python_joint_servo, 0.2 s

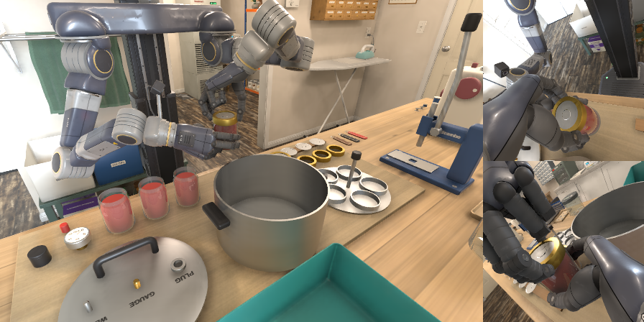R joints 53 28 -71 112 71 -55 40, 423 34 161, -23 91 -34, 97 25 0, 56, tips 16 10 125, 24 81 125, 7 81 125, -10 43 56, -22 42 51. L joints 20 93 -72 71 125 -103 -78, 425 31 222, -1 0 -100, 76 64 0, 57, tips 19 -11 124, 23 -83 125, 5 -82 125, -10 -43 56, -22 -42 51. Torso joints 590. Base. Camera 966 -279 450, -72 48 -50, 55 83 0
right.servo_j([0.922, 0.488, -1.246, 1.959, 1.245, -0.959, 0.704])
right.gripper.move(0.056)
right.move_thumb(0.016, 0.010, 0.125)
right.move_index(0.024, 0.081, 0.125)
right.move_middle(0.007, 0.081, 0.125)
right.move_ring(-0.010, 0.043, 0.056)
right.move_little(-0.022, 0.042, 0.051)
left.servo_j([0.348, 1.619, -1.265, 1.246, 2.187, -1.797, -1.360])
left.gripper.move(0.057)
left.move_thumb(0.019, -0.011, 0.124)
left.move_index(0.023, -0.083, 0.125)
left.move_middle(0.005, -0.082, 0.125)
left.move_ring(-0.010, -0.043, 0.056)
left.move_little(-0.022, -0.042, 0.051)
torso.move(0.590)
base.move(0.000, 0.000, 0.000)

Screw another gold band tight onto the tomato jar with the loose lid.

right.servo_j([0.920, 0.495, -1.242, 1.953, 1.260, -0.964, 0.698])
right.gripper.move(0.041)
right.move_thumb(0.016, 0.040, 0.120)
right.move_index(0.023, 0.065, 0.123)
right.move_middle(0.006, 0.066, 0.122)
left.servo_j([0.359, 1.621, -1.261, 1.261, 2.183, -1.783, -1.333])
left.gripper.move(0.042)
left.move_thumb(0.013, -0.041, 0.118)
left.move_index(0.022, -0.066, 0.124)
left.move_middle(0.006, -0.067, 0.122)
left.move_ring(-0.011, -0.043, 0.056)
